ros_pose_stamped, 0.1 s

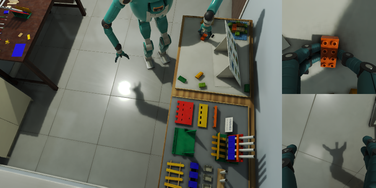R 73 -418 340, 0 -1 -100, 1 100 -1, 126, tips 0 -75 146, 12 74 147, -12 74 147. L 440 309 807, 1 0 -100, -80 -60 -1, 29, tips 0 23 146, 12 -23 147, -12 -23 147. Base. Camera 1446 -428 2304, -41 4 -91, 31 95 -10
right_pose: {position: {x: 0.0731, y: -0.4184, z: 0.3400}, orientation: {x: 0.003, y: 1.000, z: -0.003, w: 0.000}}
right_gripper: {position: 0.1261}
right_thumb: {thumb_x: 0.0000, thumb_y: -0.0749, thumb_z: 0.1456}
right_index: {index_x: 0.0115, index_y: 0.0737, index_z: 0.1467}
right_middle: {middle_x: -0.0115, middle_y: 0.0737, middle_z: 0.1467}
left_pose: {position: {x: 0.4399, y: 0.3089, z: 0.8073}, orientation: {x: -0.896, y: 0.444, z: -0.003, w: 0.002}}
left_gripper: {position: 0.0289}
left_thumb: {thumb_x: 0.0000, thumb_y: 0.0231, thumb_z: 0.1460}
left_index: {index_x: 0.0115, index_y: -0.0226, index_z: 0.1472}
left_middle: {middle_x: -0.0115, middle_y: -0.0232, middle_z: 0.1465}
base: {forward: 0.0000, left: 0.0000, turn_left: 0.000}

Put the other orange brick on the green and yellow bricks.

right_pose: {position: {x: 0.0729, y: -0.4186, z: 0.3398}, orientation: {x: 0.003, y: 1.000, z: -0.003, w: 0.000}}
right_index: {index_x: 0.0115, index_y: 0.0736, index_z: 0.1468}
right_middle: {middle_x: -0.0115, middle_y: 0.0736, middle_z: 0.1468}
left_pose: {position: {x: 0.4398, y: 0.3090, z: 0.8071}, orientation: {x: -0.896, y: 0.444, z: -0.003, w: 0.002}}
left_gripper: {position: 0.0130}
left_thumb: {thumb_x: 0.0000, thumb_y: 0.0107, thumb_z: 0.1415}
left_index: {index_x: 0.0115, index_y: -0.0127, index_z: 0.1437}
left_middle: {middle_x: -0.0115, middle_y: -0.0147, middle_z: 0.1440}
